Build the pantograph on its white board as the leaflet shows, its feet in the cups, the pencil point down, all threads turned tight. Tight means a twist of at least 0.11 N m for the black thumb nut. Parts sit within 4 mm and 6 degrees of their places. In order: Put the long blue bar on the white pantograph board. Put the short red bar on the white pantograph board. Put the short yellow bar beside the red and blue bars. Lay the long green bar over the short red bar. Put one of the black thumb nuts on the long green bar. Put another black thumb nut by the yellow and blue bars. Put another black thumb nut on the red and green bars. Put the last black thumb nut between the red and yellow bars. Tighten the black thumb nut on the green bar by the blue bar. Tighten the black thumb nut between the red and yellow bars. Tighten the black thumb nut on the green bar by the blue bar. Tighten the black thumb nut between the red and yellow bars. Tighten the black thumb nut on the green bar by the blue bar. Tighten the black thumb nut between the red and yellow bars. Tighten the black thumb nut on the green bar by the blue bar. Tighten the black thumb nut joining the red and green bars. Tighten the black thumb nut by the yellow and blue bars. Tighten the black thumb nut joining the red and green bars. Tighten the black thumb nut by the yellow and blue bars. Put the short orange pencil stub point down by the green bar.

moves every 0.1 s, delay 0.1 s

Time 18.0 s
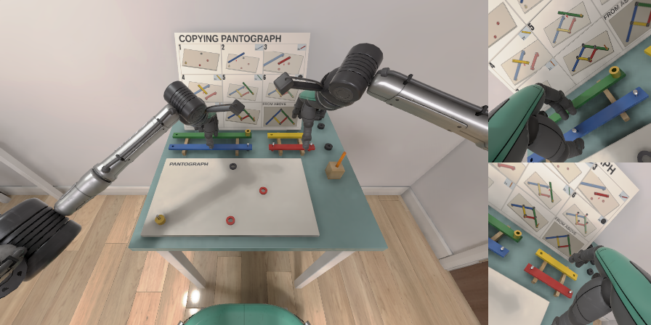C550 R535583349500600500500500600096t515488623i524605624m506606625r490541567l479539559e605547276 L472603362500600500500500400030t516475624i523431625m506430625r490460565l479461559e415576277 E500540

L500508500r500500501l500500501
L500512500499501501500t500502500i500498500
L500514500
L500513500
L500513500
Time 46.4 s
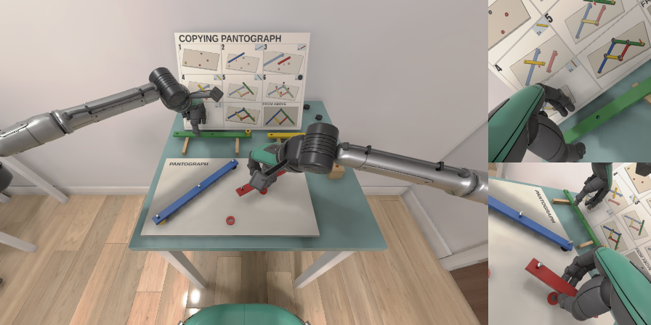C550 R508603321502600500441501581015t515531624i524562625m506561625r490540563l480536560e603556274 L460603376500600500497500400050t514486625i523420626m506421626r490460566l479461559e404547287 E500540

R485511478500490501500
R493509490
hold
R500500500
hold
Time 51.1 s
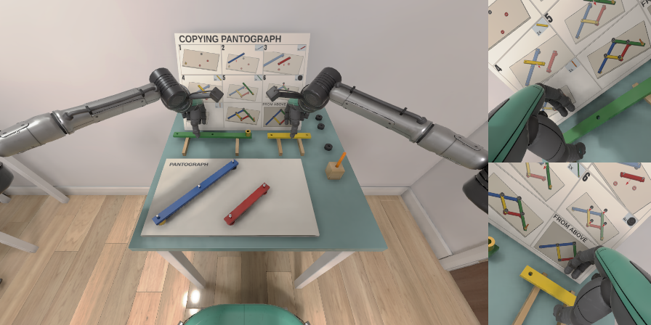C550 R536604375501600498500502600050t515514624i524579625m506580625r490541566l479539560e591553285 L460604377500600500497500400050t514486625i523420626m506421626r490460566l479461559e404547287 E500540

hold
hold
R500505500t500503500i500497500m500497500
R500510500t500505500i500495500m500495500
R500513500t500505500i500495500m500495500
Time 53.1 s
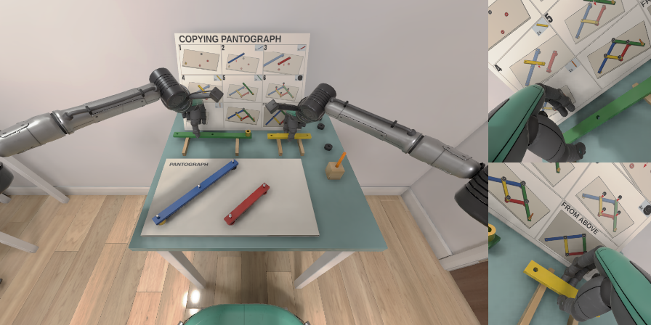C550 R536612375500600500500500600015t515530624i523560625m507560625r490541564l479539559e590557284 L460604377500600500497500400050t514486625i523420626m506421626r490460566l479461559e404547287 E500540

Ri499489496m499490496r500500498l502498500
hold
hold
Rl502499502
hold
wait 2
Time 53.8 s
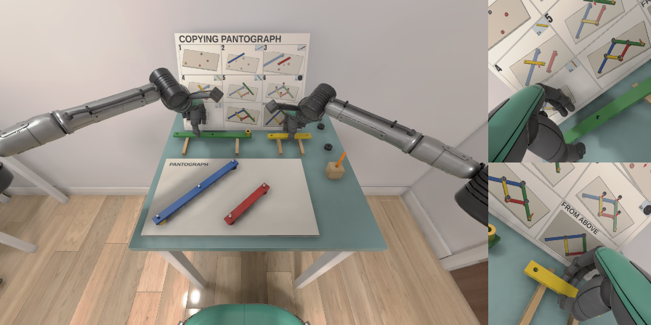C550 R536612375500600500500500600015t515530624i524560625m506560625r490540562l481536559e590557284 L460604377500600500497500400050t514486625i523420626m506421626r490460566l479461559e404547287 E500540

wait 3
R500487500
R498475497500501500500
R487471485500505500500
R474479471500510500500
R465488461500513499500e494500504
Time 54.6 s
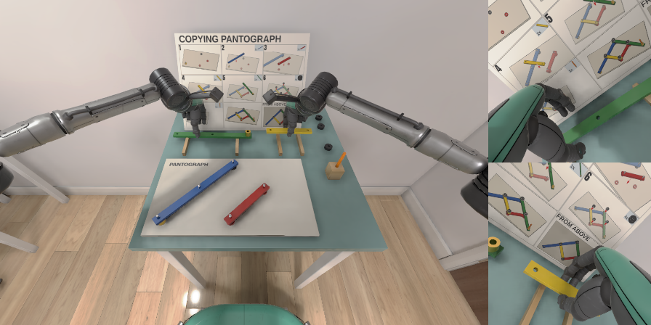C550 R533603371500600500504500600015t515530624i524560625m506560625r490540562l481536559e591555285 L460604377500600500497500400050t514486625i523420626m506421626r490460566l479461559e404547287 E500540

R461495457500515499500e488503507
R460498455499516500500e482507508
R460500454499516500500e476510509
R459499455499516500500e471510510
R459499454499516500500
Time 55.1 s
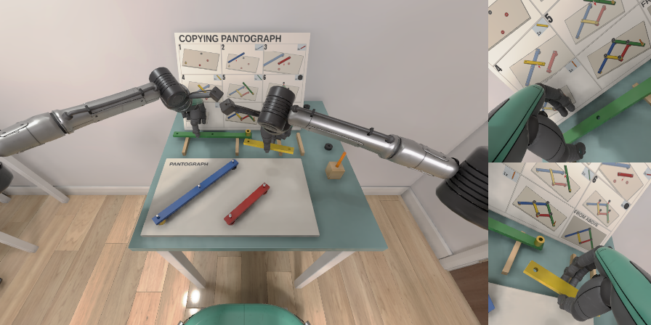C550 R512601348500600500533500594015t515530624i524560625m506560625r490540562l481536559e581558288 L460603377500600500497500400050t514486625i523420626m506421626r490460566l479461559e404547287 E500540

R459499455499516500500
R460499455500516500500
R458498454499515500500e456495513
R458498454499515500500e456464521
R460498456499515499500e454447522
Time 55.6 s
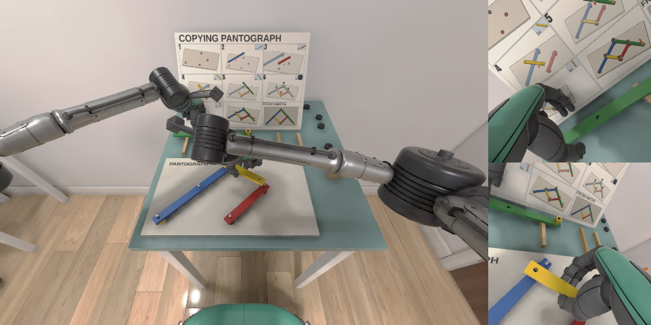C550 R493600327500600500555500584015t515530624i524560625m506560625r490540562l481536559e565561292 L460603376500600500497500400050t514486625i523420626m506421626r490460566l479461559e404547287 E500540

R465499459499515499500e452452514
R474504468499512500500e461473506
R483509479499508500500e474491500
R492508490
R497503497
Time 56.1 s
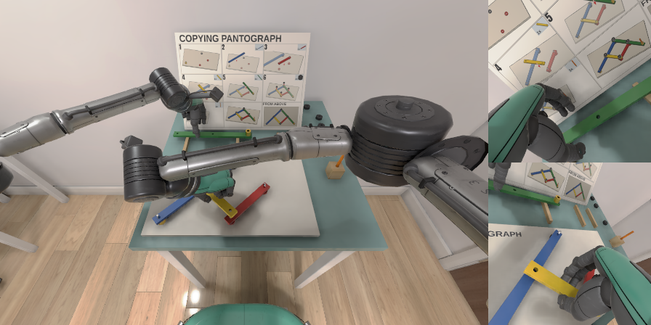C550 R479602311501600501570499571015t515530624i524560625m506560625r490540562l481536559e546544298 L460604377500600500497500400050t514486625i523420626m506421626r490460566l479461559e404547287 E500540

hold
R500500500500500500500
hold
R501501500500501500500e500497501
R502503500500502500500e500495501
R502505500e499494501
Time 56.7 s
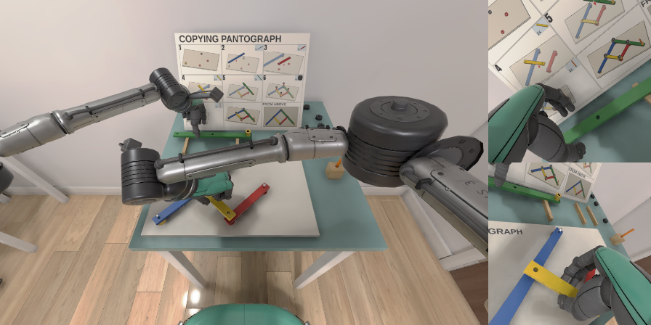C550 R479603311501600500571499570015t515530624i524560625m506560625r490540562l481536559e544544298 L460604377500600500497500400050t514486625i523420626m506421626r490460566l479461559e404547287 E500540

R501505500e499494501
hold
hold
hold
hold
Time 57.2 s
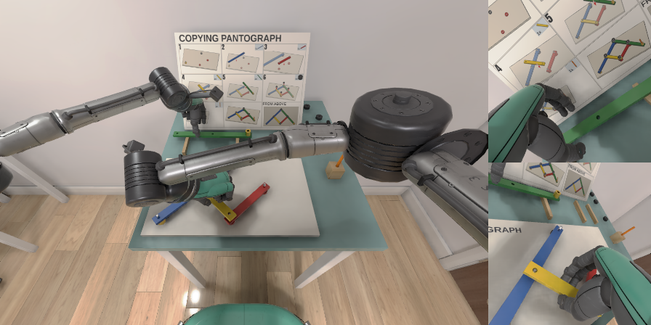C550 R480604311501600500572499570015t515530624i524560625m506560625r490540562l481536559e544542298 L460603377500600500497500400050t514486625i523420626m506421626r490460566l479461559e404547287 E500540

R500497500e499495500
R500494500e499490501
R500492500e499488501
R500493499e499489501
R500494500
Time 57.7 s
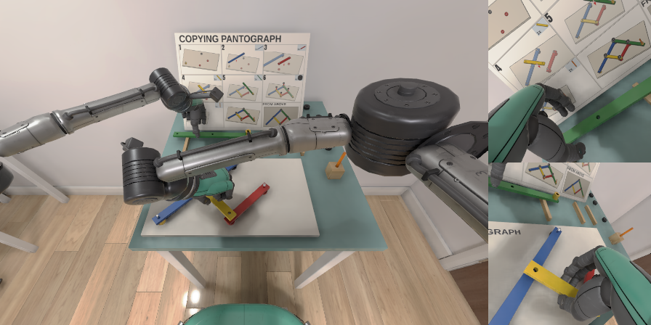C550 R480602311501600500572499570015t515530624i524560625m506560625r490540562l481536559e544539299 L460604377500600500497500400050t514486625i523420626m506421626r490460566l479461559e404547287 E500540

hold
hold
hold
R500502500e500497501
R501504500500500501500e501495501 Le500497501
R501505500500499502500
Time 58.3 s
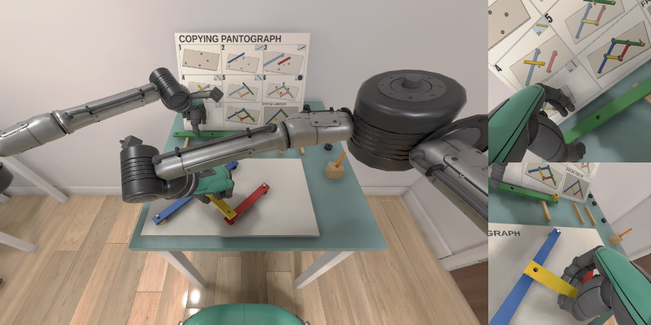C550 R480602311501600500572499570015t515530624i524560625m506560625r490540562l481536559e543537299 L460603377500600500497500400050t514486625i523420626m506421626r490460566l479461559e404546287 E500540

R501504500
R501504499
R501502500
hold
R499501501
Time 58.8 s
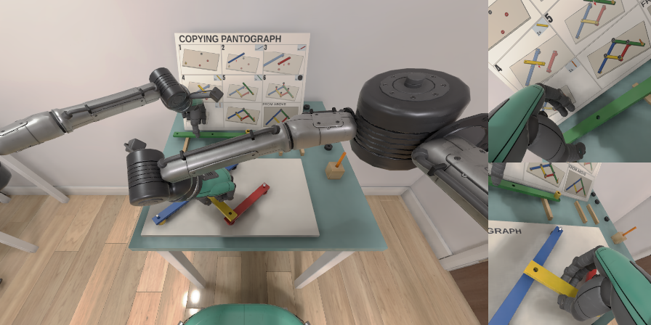C550 R480604312499600500571501570015t515530624i524560625m506560625r490540562l481536559e544537299 L460604377500600500497500400050t514486625i523420626m506421626r490460566l479461559e404546287 E500540

R498501499
hold
R501500498e499496500
R502500499e500492501
R502500501
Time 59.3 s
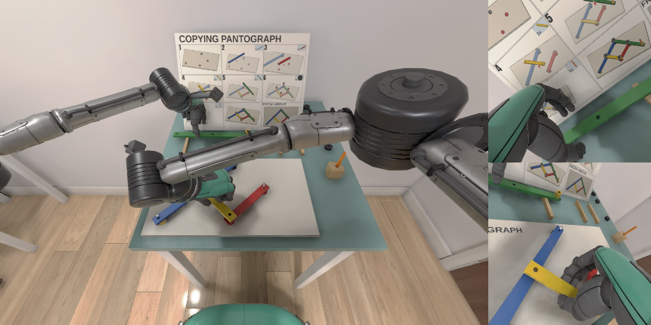C550 R480604311499600500571500570015t515530624i524560625m506560625r490540562l481536559e544537299 L460604377500600500497500400050t514486625i523420626m506421626r490460566l479461559e404546287 E500540

R500501502
R499500501
R499500499
R500500498
hold
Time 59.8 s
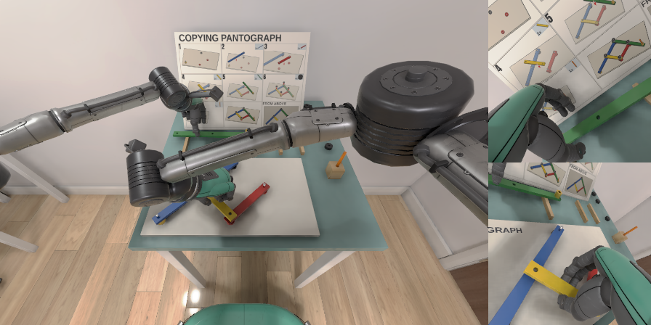C550 R480604311499600500571500570015t515530624i524560625m506560625r490540562l481536559e544535299 L460603376500600500497500400050t514486625i523420626m506421626r490460566l479461559e404546287 E500540

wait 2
R500501500
R500502500
R501502500
R502502500
R500501501
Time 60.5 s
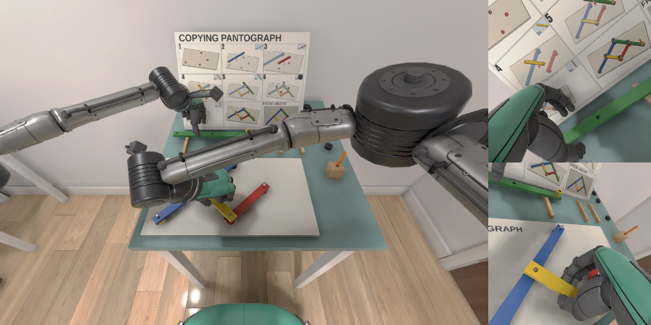C550 R480605311499600500571501570015t515530624i524560625m506560625r490540562l481536559e544535299 L460603376500600500497500400050t514486625i523420626m506421626r490460566l479461559e404546287 E500540

R498501501e500506499
R498500499e499507499
R499501497
R501500498
R502500499
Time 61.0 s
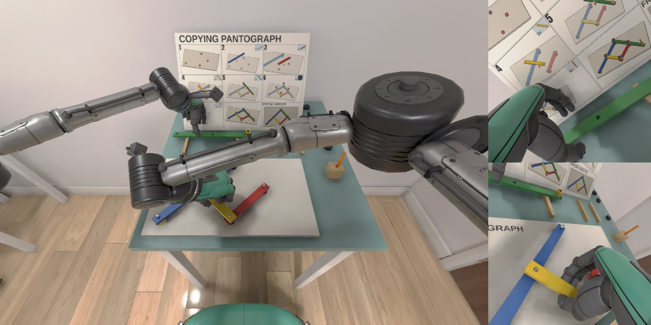C550 R480606311499600500571500570014t515530624i524560625m506560625r490540562l481536559e544538299 L460604377500600500497500400050t514486625i523420626m506421626r490460566l479461559e404546287 E500540

R502500501
R500501502
R498500501
R497500499
R499500499
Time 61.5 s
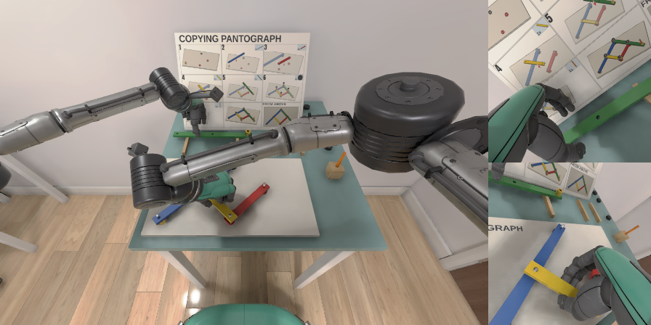C550 R480606312499600500571500570015t515530624i524560625m506560625r490540562l481536559e543538299 L460603377500600500497500400050t514486625i523420626m506421626r490460566l479461559e404546287 E500540

R501501499
hold
R501502500
hold
R500502500
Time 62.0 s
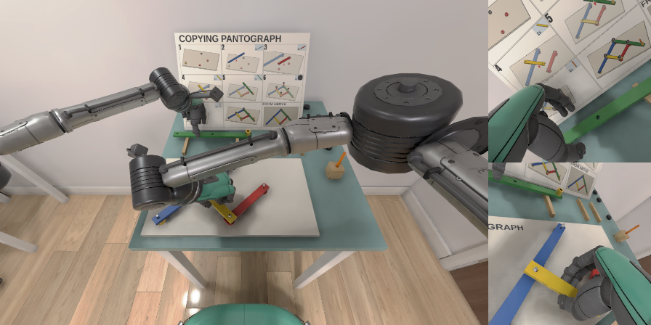C550 R480607311499600500571500570015t515530624i524560625m506560625r490540562l481536559e544538299 L460603377500600500497500400050t514486625i523420626m506421626r490460566l479461559e404546287 E500540

hold
hold
hold
L500505500t501495500i500505500m500505500
L499510500
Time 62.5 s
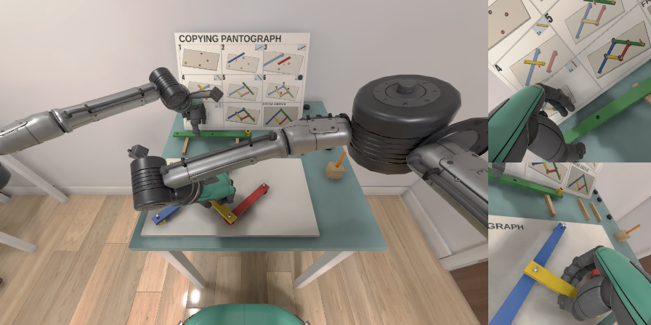C550 R480607311499600500571500570015t515530624i524560625m506560625r490540562l481536559e544538299 L460603377500600500497500400050t514486625i523420626m506421626r490460566l479461559e404546287 E500540

L499514500t500495500i500506500m500505500
L499513500t500495500i500506500m500505500
L500512500t500496500i500507500m500505500
L500510500t500496500i500507500m500505500
L500507500t500495500i500507500m500506500
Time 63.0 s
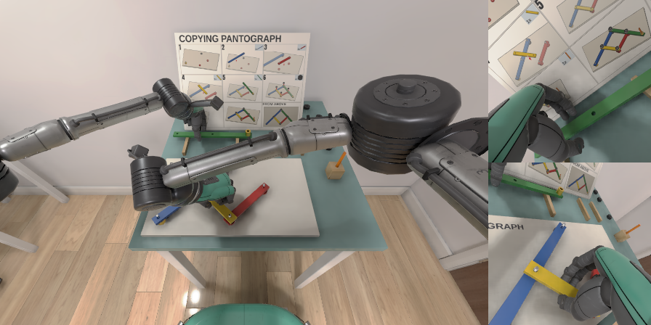C550 R480607311499600500571500570015t515530624i524560625m506560625r490540562l481536559e544538299 L459610377500600500497500400034t515478625i523430626m506429626r490460566l479461559e405548287 E500540

Lt500495500i500507500m500506500
Lt500495500i500507500m500506500
Lt500494500i500507500m500506500
Lt500494500i500507500m500506500
Lt500499499i500502499m500506499
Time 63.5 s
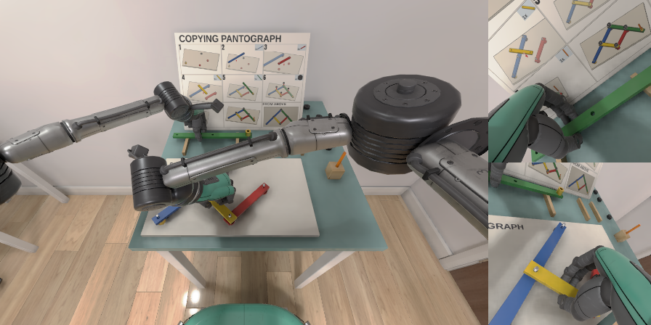C550 R480607311499600500571500570015t515530624i524560625m506560625r490540562l481536559e544538299 L459611377500600500497500400018t515472625i524440627m506439626r490460566l479461559e405549287 E500540

Lm500506500
Lt500491498i499506498m500502499
Lt501482496i499510498m500504498r500500498l500499498
Lt502474492i498513496m499507495r500500497l501500497
Lt502474492i498514495m499510495l501500497
